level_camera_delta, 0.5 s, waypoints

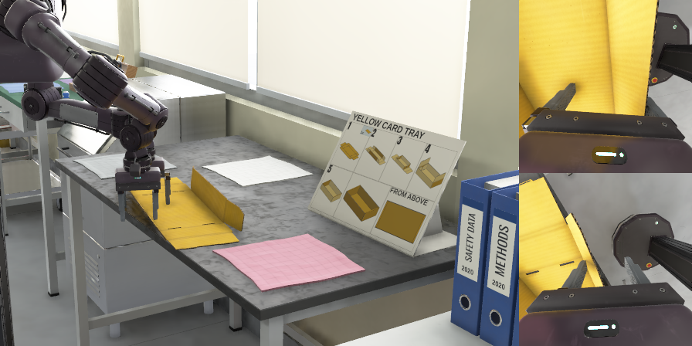R -304 676 1954, -1 100 0, -99 0 -17, 70. L -316 709 2169, 2 100 0, -99 2 -16, 110. Base. Camera 1523, 0 28 96, 100 0 0

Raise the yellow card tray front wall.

R492500560500481500462 L496505500500501503500 B500500500
